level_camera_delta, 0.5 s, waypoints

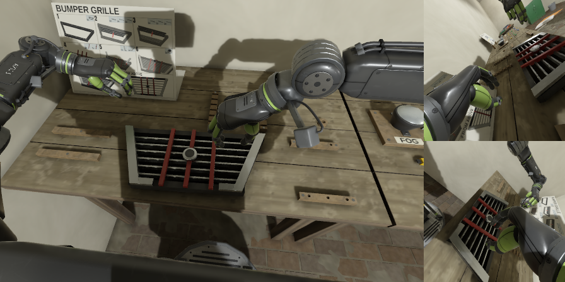R 48 373 261, 0 100 9, -100 0 7, 36, tips 15 21 124, 24 73 125, 6 72 126, -10 40 66, -21 39 60. L -282 426 484, 43 90 3, -90 43 -5, 24, tips 15 -27 124, 24 -66 126, 6 -66 125, -10 -40 66, -21 -39 60. Base. Head 6 55. Camera 544, 0 82 57, 100 0 0

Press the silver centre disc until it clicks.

R526492491499500500501t500500500i500501500r500500500l500500500 L499501500500500500501t500501500i500500500m500500500r500500500l500500500 B500500500
